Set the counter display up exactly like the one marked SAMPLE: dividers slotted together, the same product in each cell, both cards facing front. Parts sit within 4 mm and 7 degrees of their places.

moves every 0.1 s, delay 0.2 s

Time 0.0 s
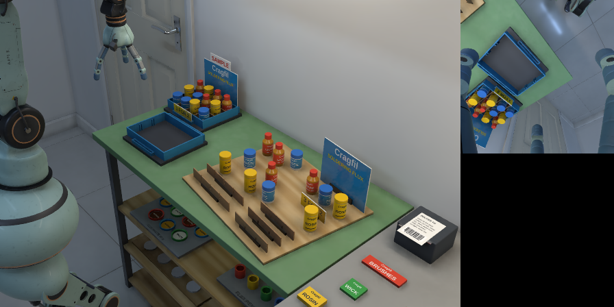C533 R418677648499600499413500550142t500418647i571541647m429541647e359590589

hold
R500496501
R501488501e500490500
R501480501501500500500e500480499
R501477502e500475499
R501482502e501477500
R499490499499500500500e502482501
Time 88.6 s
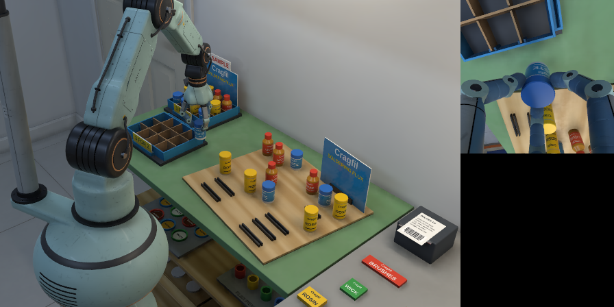C533 R471728654501600500600499493034t500476646i522513646m478513646e448608594

R453499522
R454500521
R453500522501500501500
R453501522
R453501522
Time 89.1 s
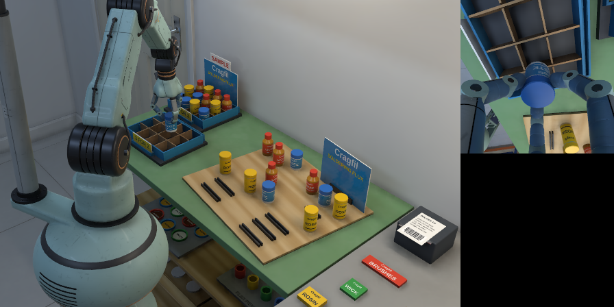C533 R446728667501600500600499493034t500476646i522513646m478513646e436612600

R454502522
R456504521
R465508516
R476510511
R489507505
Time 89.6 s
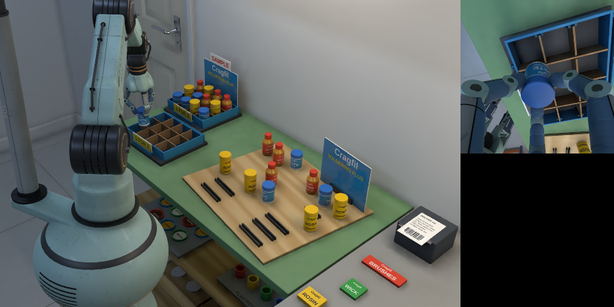C533 R423731679501600500600499493034t500476646i522513646m478513646e424619607

R497502501
hold
hold
R500509501
R500518501
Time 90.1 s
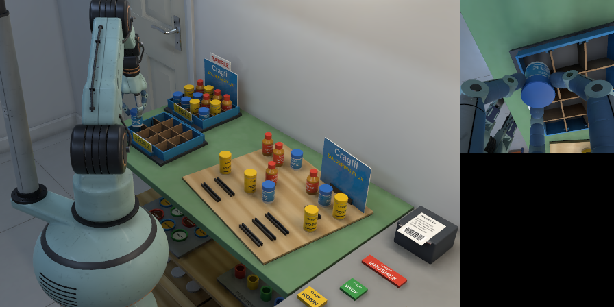C533 R420732680500600500600500493034t500476646i522513646m478513646e423621608

R500522500
R500521500
R500516500
R500511499t500507498i490495497m510494496
R500505500t500502499i497498499m504498499
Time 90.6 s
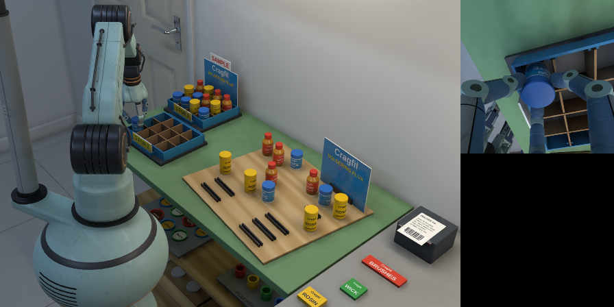C533 R420743680500600500600500493034t500476646i522513646m478513646e423627611

R500502500t500499500i501500500m499501500
Rt500497500i503502500m497502500
Rt500496500i504503500m496503500
R500500500i503502500m497502500
Rt500497500
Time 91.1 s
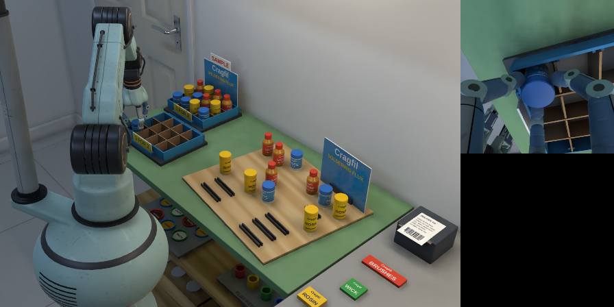C533 R420744680500600500600500493041t500472646i525514646m475514646e423628612

Rt500497500m499501500
hold
Ri501501500
Rm499500500
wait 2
R500493500
R501485499t500497500i502501500m498501500
R505478496
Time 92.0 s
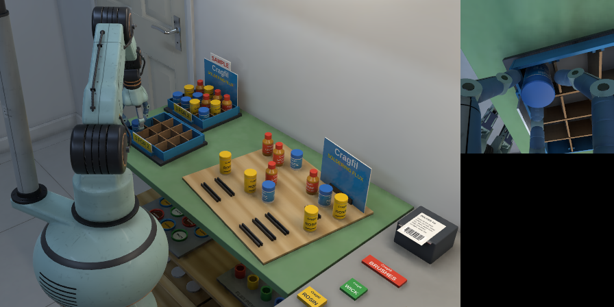C533 R420744680500600500600500493048t500468646i528516646m472516646e423627611

R512474492t500498500
R523475484
R534479477
R540486473
R541491472
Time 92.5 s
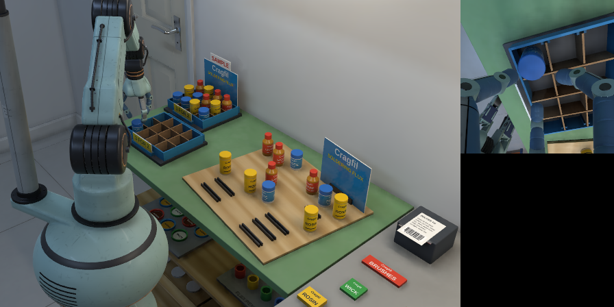C533 R427732675500600501600500493052t500466646i530517646m470517646e428615604

R541495471
R542497471
R542498471
R542499471
R542500471
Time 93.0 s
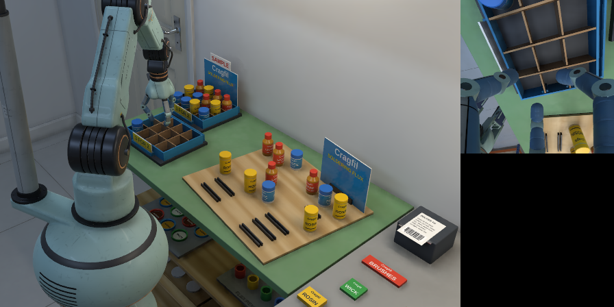C533 R449728659500600501600500493053t500466646i530517646m470517646e439606594

R541500471
R542500471
R542501471
R542501471499500499500
R542501471
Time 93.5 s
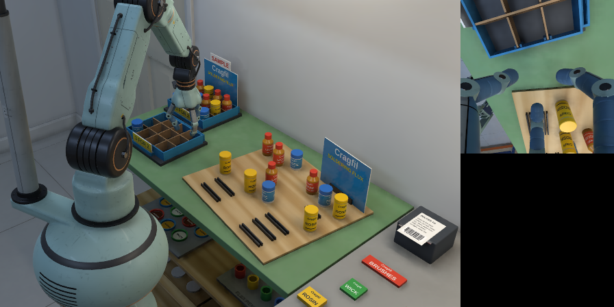C533 R472728642499600501600501493053t500466646i530517646m470517646e449602586

R541503472
R540505472
R531508478
R521509486
R510507493
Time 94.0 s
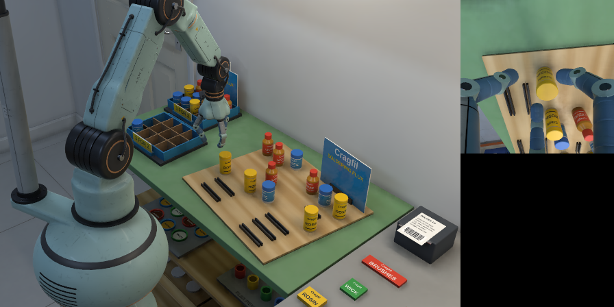C533 R493729626500600500600500493053t500466646i530517646m470517646e460602580

hold
R500500500
hold
R500501500
R500508499
R501516499
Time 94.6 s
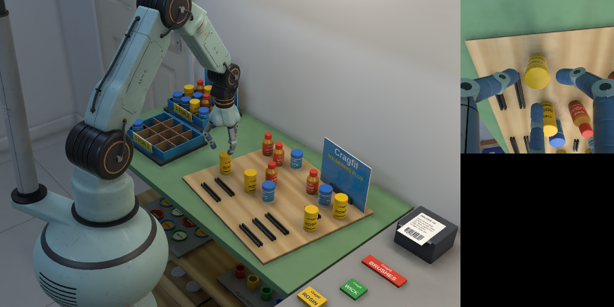C533 R497732623500600500600500493053t500466646i530517646m470517646e462603580

R501520500
R500519500
R500515500
R500510500
R500505500
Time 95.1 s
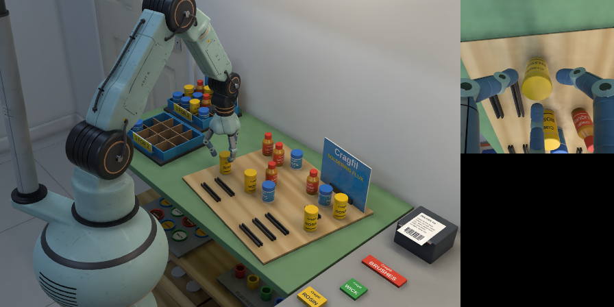C533 R497740623500600500600500493053t500466646i530517646m470517646e465608584

hold
hold
Rt500505500i495497500m505497500
Rt500511500i490494500m510494500
Rt500511500i490494500m510494500
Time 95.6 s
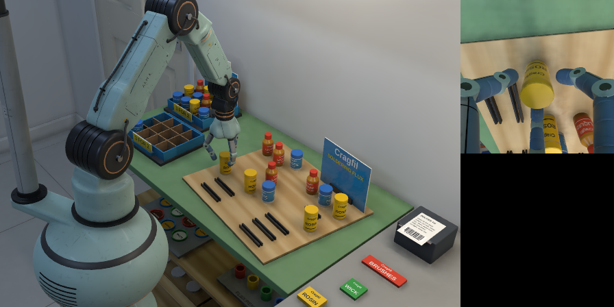C533 R497742623500600500600500493050t500467646i529517646m471516646e465609584

Rt500502499i498498499m503499499
Rt500504498i494497497m506497497
Rt500508497i490494495m510494495
Rt500509497i489494495m511493495
hold
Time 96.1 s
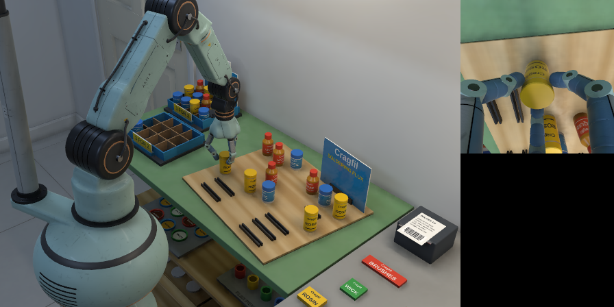C533 R497742623500600500600500493034t500475646i521512646m479512646e465609584

Rt500508497
Rt500509497i489494496m511494496
Rm511493495
Ri489493496m512493495
Ri489493495
R500499500
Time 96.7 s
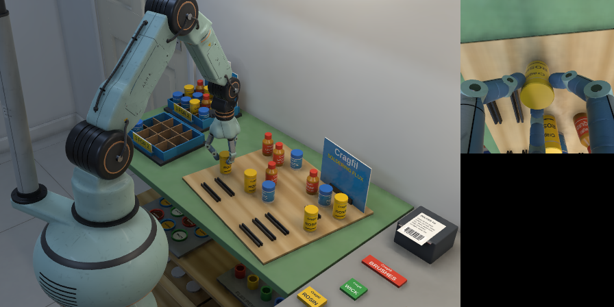C533 R497742623500600500600500493033t500475646i521512646m479512646e465609584

R500494500
R499487501
R494478505
R487472512
R476474523
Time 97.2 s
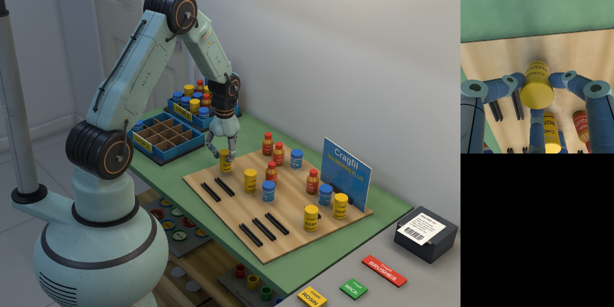C533 R497738624500600500600500493033t500475646i521512646m479512646e463605582

R466480532
R461488536
R460492538
R460496538
R460498538
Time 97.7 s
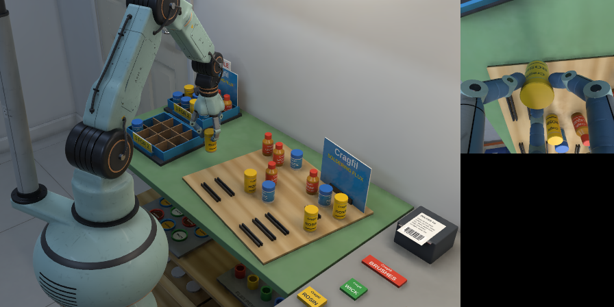C533 R481727639501600500600499493033t500475646i521512646m479512646e451603586

R460499538
R459499538
R459500538501500501500
R459500538
R460501538
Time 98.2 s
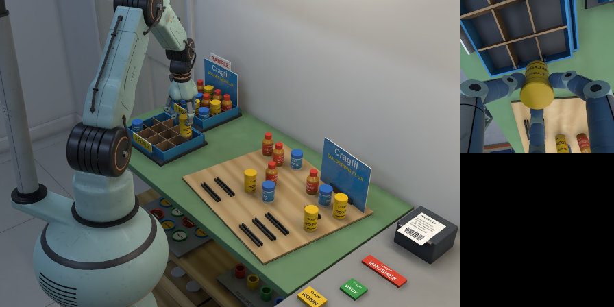C533 R460726660501600499600499493033t500475646i521512646m479512646e441610597

R460501538
R460502538
R461504536
R469508529
R479510520
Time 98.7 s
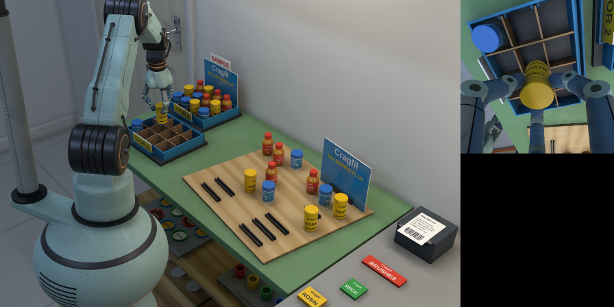C533 R438727682500600499600500493033t500475646i521512646m479512646e431622609

R490507510
Rt500510496i489493495m511493495
R500500500
hold
R500501500
